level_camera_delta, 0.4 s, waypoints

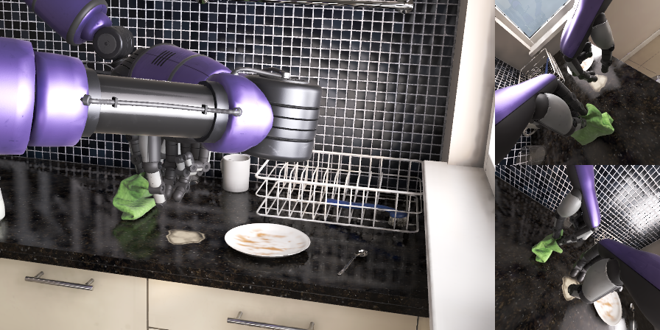R -170 503 1502, 0 100 1, 43 -1 90, 24, tips 26 57 218, 41 107 219, 11 107 219, -17 71 116, -37 68 104. L -232 499 1669, -13 99 3, -95 -13 28, 1, tips 26 -62 218, 42 -88 220, 11 -90 219, -18 -75 98, -39 -73 89. Camera 614, 1 27 96, 100 -4 0

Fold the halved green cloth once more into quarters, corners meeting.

R499499500500500500500t500500500r500500500l501500500 L476436506499498494499t502475492i497511496m499511494r499500500l501501500
